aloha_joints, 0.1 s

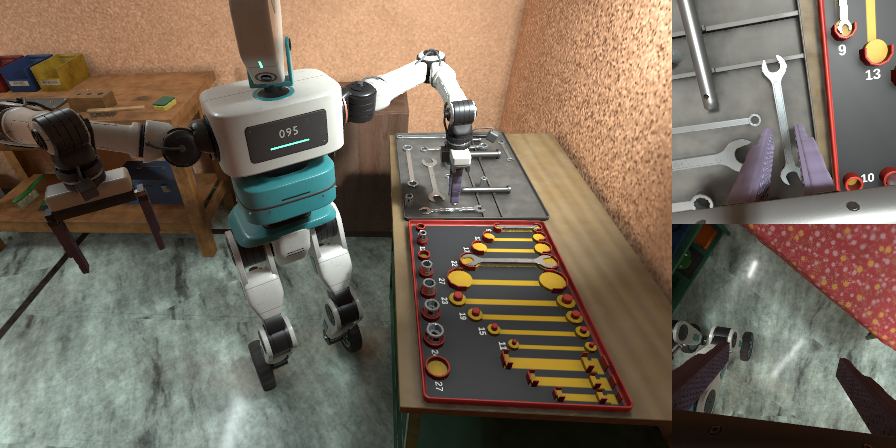R joints 19 112 5 117 -59 101 -153, 299 -411 258, 0 0 -100, 0 -100 0, 128. L joints 81 111 -84 134 -92 86 84, 249 446 65, 2 4 -100, 87 -49 0, 25. Torso joints 344. Base. Camera 1028 -267 787, -72 30 -63, 43 90 -5
[1.415, 1.933, -1.470, 2.345, -1.610, 1.494, 1.472, 0.20, 0.335, 1.962, 0.081, 2.034, -1.037, 1.767, -2.676, 1.00, 0.344, 0.000, 0.000, 0.000]

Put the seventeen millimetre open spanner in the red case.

[1.410, 1.931, -1.476, 2.345, -1.618, 1.486, 1.476, 0.20, 0.334, 1.962, 0.082, 2.033, -1.036, 1.767, -2.676, 1.00, 0.344, 0.000, 0.000, 0.000]
